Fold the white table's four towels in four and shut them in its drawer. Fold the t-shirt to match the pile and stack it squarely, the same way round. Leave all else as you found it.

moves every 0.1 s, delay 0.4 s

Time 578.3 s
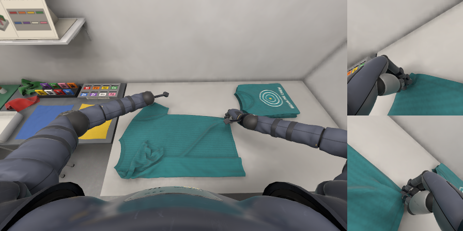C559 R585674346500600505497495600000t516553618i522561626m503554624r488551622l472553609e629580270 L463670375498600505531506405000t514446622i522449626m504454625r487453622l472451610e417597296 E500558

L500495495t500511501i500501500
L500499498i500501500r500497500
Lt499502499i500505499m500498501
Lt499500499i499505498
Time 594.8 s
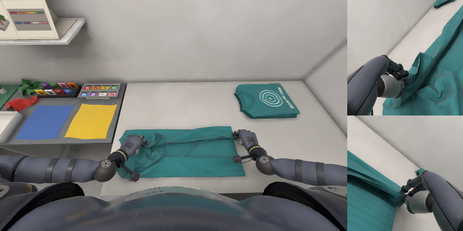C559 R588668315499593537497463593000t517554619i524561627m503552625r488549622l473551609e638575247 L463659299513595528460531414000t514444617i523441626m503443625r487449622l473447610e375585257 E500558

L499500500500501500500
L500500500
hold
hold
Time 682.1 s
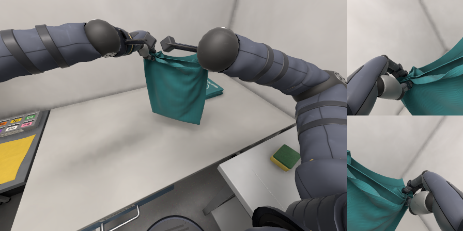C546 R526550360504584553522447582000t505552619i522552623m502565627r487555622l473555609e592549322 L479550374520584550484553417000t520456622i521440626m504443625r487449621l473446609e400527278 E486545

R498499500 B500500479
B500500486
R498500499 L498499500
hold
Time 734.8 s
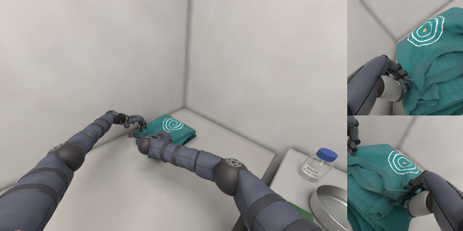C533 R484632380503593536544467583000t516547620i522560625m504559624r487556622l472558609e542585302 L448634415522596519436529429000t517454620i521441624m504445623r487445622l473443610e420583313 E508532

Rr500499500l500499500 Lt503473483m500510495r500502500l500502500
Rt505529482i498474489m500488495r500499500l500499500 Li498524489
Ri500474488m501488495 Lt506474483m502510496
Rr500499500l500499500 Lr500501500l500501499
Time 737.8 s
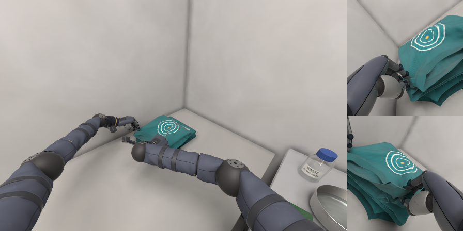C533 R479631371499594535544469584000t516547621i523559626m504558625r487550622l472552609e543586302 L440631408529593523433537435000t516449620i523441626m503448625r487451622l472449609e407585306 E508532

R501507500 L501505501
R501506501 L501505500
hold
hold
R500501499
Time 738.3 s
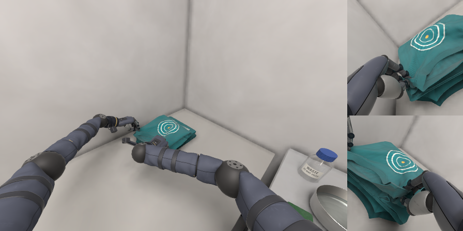C533 R479633371499594535544469584000t516547621i523559626m504558625r487550622l472552609e543587302 L440632409529593523434537435000t516449620i523441626m503448625r487451622l472449609e407586306 E508532

hold
Rt505531481 Lt504472482i496526488
R500498499t503521489i497480492m500492496r500504500l500504500 L499497499t502482490i497519492m502505497r500496500l500496501
R498495498t501503498i498491496m500497498r500507500l500506500 L498495498t500500499i497509496m501499499r500493500l499494501
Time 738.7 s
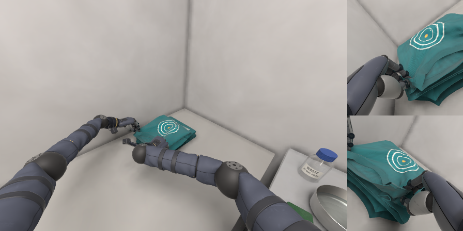C533 R479634372499594535544469584000t516548621i523559626m504558625r487550622l472552609e543588301 L440633409529593523434537435000t516449620i523441626m503448625r487451622l472449609e408586306 E508532

R497493496499498501500t499480503i499507499m500509500r500516500l500515500 L496493497499499501500t499522504i498493499m501486501r500485500l500485500
R495492494497497502500t500486504i499500499m501502500r500507500l500507500 L496492496498499502500t498516504i497500499m500494500r500493500l501494500
R496493494497497502500t500477503i499509499m501510500r500510500l501511500 L496492495498499502500t499525504i499492499m501486500r501491500l500491500
R496493494497497501500t500492501i500503500m500503500r500503500l501504500 L496494494498498502500t499509501i500497500m500496500l500496500
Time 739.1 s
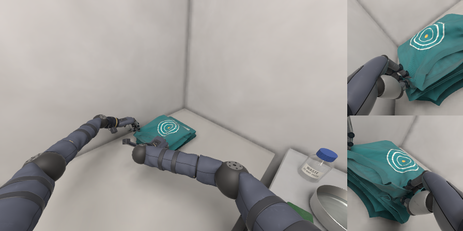C533 R479634371499594535544469584000t515547621i522560627m503558625r487552622l472554609e543588301 L440632408529593523433537435000t517450620i524441626m503447625r487449622l472447609e407586306 E508532

R497493494497497501500t500489500i500511500m500511500r500511500l500511500e505494503 L496494494498498502500t500512500i500489500m500489500r500490500l500488500
R498493495497497501500t500499500i500502500m500502500r500503500l500503500 L496493494498498502500t500502500i500497500m500498500r500495500l500494500
R499493496497496500500t500494500i500507500m500507500r500507500l500507500 L496492494498498502500t500506500i500493500m500493500r500492500l500491500
R500492496497496500500t500498500i500502500m500502500r500502500l500503500 L497492494499497502500t500503500m500497500l500496500
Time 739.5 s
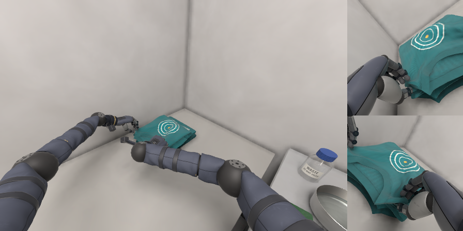C533 R477631369496595532541473587022t515528625i521564625m504565625r487564622l472566609e544587302 L438629406526594521434534433020t515471624i521437625m504436625r488438622l472436610e404584304 E508532

R500491495497496500500t500496500i500505500m500504500r500505500l500505500 L497493493499497502500t500504500i500495500m500496500r500495500l500496500
R499491496497497500500t500497500m500502500 L498492493499497502500m500498500l500498500
R499491496497497499500m500503500 L498492493499497502500
R500491496497497499500t500498500i500502500r500502500l500502500 L498491492499498502500t500501500m500499500r500499500l500498500
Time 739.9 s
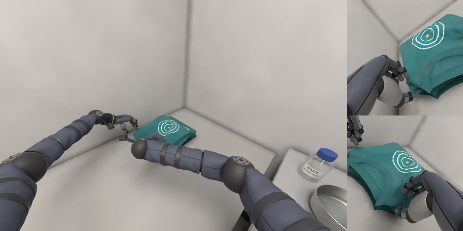C533 R476627366493596527537477590034t515522625i521571625m504571625r487572622l472574609e547584303 L436626404522595520435530430033t515477624i521429625m504429625r488429622l472426610e399581302 E508532

R501491496497497500500 L499491492498498501500t500501500
R501491496497496500500t500498500m500501500r500502500l500502500 L499491492498497501500t500502500i500499500m500499500r500499500e491489494
R501490496497496500500i500501500m500501500e506489503 L500491491499497502500
R501490497497497500500t500498500i500501500m500502500e506486503 L499491491499497502500m500499500r500499500
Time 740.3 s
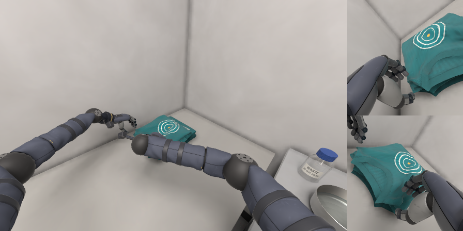C533 R476624364493597522532481593041t515519625i521575625m504575625r487575622l472577609e548582304 L435623401519596519438527426039t515480624i521426625m504426625r488425622l472423610e394578298 E508532

R502490497497497499500i500501500e505487503 L500491491499497502500
R502490497497496499500i500501500r500501500l500501500e505488503 L500491491499497502500
R502491497497497500500e505491502 L500492493
R502494498 L500495495499499501500
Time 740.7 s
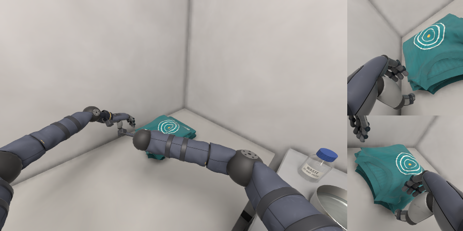C533 R476620363492598517527485595044t515517625i521576625m504576625r487577622l472579609e551580305 L434619397515597518440524423042t515482624i521425625m504425625r488424622l472422610e390574295 E508532

R501497499 L501497497
hold
hold
L495497490499499500500
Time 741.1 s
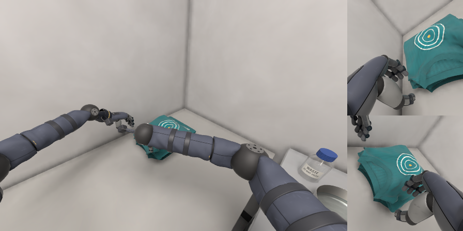C533 R477616361492599513522489597046t515516625i521577625m504578625r487578622l472580610e553575306 L434616394513598517443521421042t515482624i521425625m504424625r488424622l472422610e387571293 E508532

L490493478498499501500
L485490466498498502500
L483489457497497502500
L484490454496497502500
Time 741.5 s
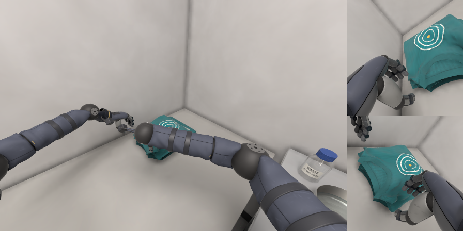C533 R477616361492599513522489597046t515516625i521577625m504578625r487578622l472580610e553574306 L434615392512598516443520420042t515482624i521425625m504424625r488424622l472422610e386571292 E508532

L486491454496498503500
L488495454496498503500
L490497454496497502500
L492499453496498501500
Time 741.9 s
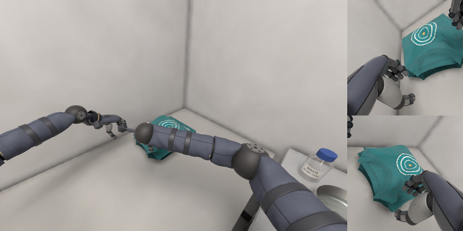C533 R477616361492599513522489597046t515516625i521577625m504578625r487578622l472580610e553574306 L427611377509599514446516418042t515482624i521425625m504424625r488424622l472422610e378567281 E508532

L493500452496498501500
L495501452496498502500
L497501451496498502500
L499501450496498502500e495494460
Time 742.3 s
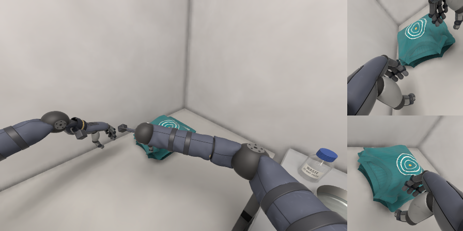C533 R477616361492599513522489597046t515516625i521577625m504578625r487578622l472580610e553574306 L422609356505600509449510415042t515482624i521425625m504424625r488424622l472422610e370564264 E508532

L500502452496498502500e498496461
R500499500 L502502462497498501500
L502502474
L501501487498500500500
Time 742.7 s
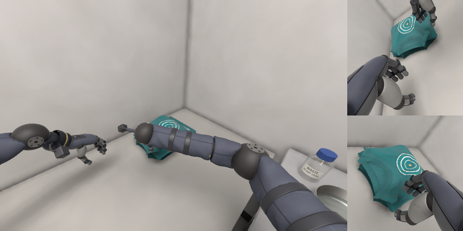C533 R477616361492599513522489597046t515516625i521577625m504578625r487578622l472580610e553574306 L421610334502600504451504413042t515482624i521425625m504424625r488424622l472422610e366560246 E508532

hold
hold
L500500500500500500500
hold
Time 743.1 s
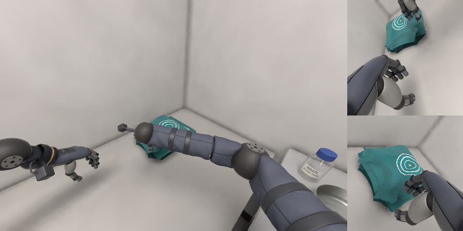C533 R477615361492599513522489597046t515516625i521577625m504578625r487578622l472580610e553574306 L421610320500600501453501412042t515482624i521425625m504424625r488424622l472422610e366558232 E508532

R502500500 B500500501
R503500500 L499500499 B500500504
R503500500 L498500498500499500500 B500500507
R503500500 L496500497 B500500510
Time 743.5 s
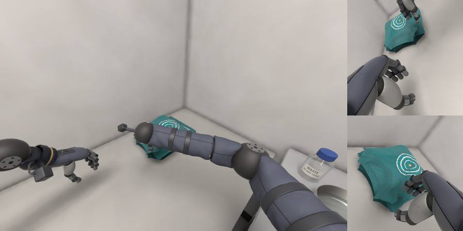C533 R477615361492599513522489597046t515516625i521577625m504578625r487578622l472580610e553574306 L421610319500600500453500412042t515482624i521425625m504424625r488424622l472422610e366557231 E508532

R505500500500501500500 L496500497500499500500 B500500512
R508500501500502500500 L496500497500499500500 B500500514
R511500502500502500500 L497500497500499500500 B500500515
R513500502500502500500 L497500497500499500500 B500500517
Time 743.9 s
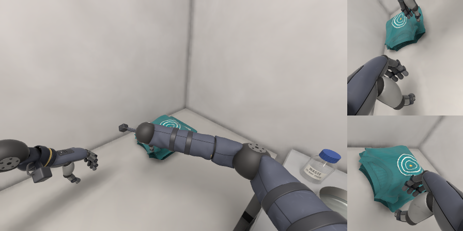C533 R478615361492599513522489597046t515516625i521577625m504578625r487578622l472580610e554574306 L421610318500600500454500411042t515482624i521425625m504424625r488424622l472422610e366557231 E508532

R515499501500503500500 L497500497500499500500 B500500519
R516499501500503500500 L497499497 B500500521
R517500501500503500500 L497499497500499500500 B500500522
R519500501500504500500e513498500 B500500523
